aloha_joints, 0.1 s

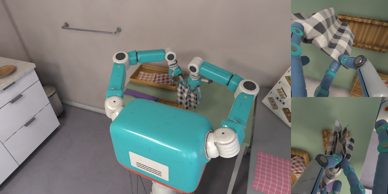R joints 96 29 -63 90 85 -94 -60, 470 -5 249, 21 8 -97, -76 64 -11, 0, tips 0 -2 122, 75 0 122, 0 8 123, -75 0 122. L joints 102 50 -81 90 109 -75 28, 509 109 251, 10 -22 -97, -83 52 -20, 0, tips 0 6 123, 75 0 122, 0 -7 123, -76 0 122. Torso joints 421. Base. Camera -596 -323 1095, 66 42 -62, 47 -88 -9
[1.778, 0.868, -1.419, 1.567, 1.901, -1.310, 0.481, 0.00, 0.000, 0.006, 0.123, 0.075, 0.000, 0.122, 0.000, -0.007, 0.123, -0.076, 0.000, 0.122, 1.671, 0.498, -1.106, 1.571, 1.492, -1.640, -1.051, 0.00, 0.000, -0.002, 0.122, 0.075, 0.000, 0.122, 0.000, 0.008, 0.123, -0.075, 0.000, 0.122, 0.421, 0.000, 0.000, 0.000]

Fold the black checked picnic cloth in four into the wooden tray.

[1.777, 0.869, -1.419, 1.565, 1.902, -1.311, 0.479, 0.00, 0.000, -0.015, 0.107, 0.075, 0.000, 0.122, 0.000, 0.024, 0.097, -0.075, 0.000, 0.122, 1.671, 0.498, -1.106, 1.572, 1.491, -1.639, -1.051, 0.00, 0.000, 0.019, 0.107, 0.076, 0.000, 0.122, 0.000, -0.024, 0.098, -0.075, 0.000, 0.122, 0.421, 0.002, -0.005, 0.105]
